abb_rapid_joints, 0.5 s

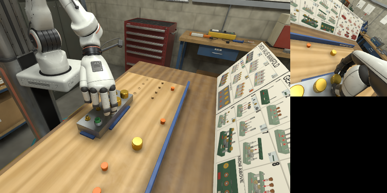R joints 30 4 126 -52 27 59, 499 -301 80, 0 0 -100, 53 -85 0, 31, tips 22 40 176, 34 93 178, 8 92 178, -14 57 90, -30 56 81. Torso joints 514. Base. Camera 694 -723 454, -10 81 -58, 99 16 6
MoveAbsJ [29.7,3.8,125.9,-52.2,27.1,59.2], vmax, fine, tool0;
g_MoveTo 31.0;
Set_thumb [21.7,40.2,176.1];
Set_index [33.6,92.7,178.1];
Set_middle [8.5,92.2,177.7];
Set_ring [-13.8,56.9,90.4];
Set_little [-29.8,55.9,81.3];
Set_torso [513.7];
Set_base [0.0,0.0,0.0];

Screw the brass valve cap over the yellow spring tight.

MoveAbsJ [20.3,14.4,112.5,-63.7,66.8,90.6], vmax, fine, tool0;
g_MoveTo 15.3;
Set_thumb [21.8,52.0,173.1];
Set_index [32.5,86.4,176.1];
Set_middle [8.4,85.7,175.7];
Set_ring [-14.1,58.0,82.7];
Set_little [-29.8,58.1,75.0];
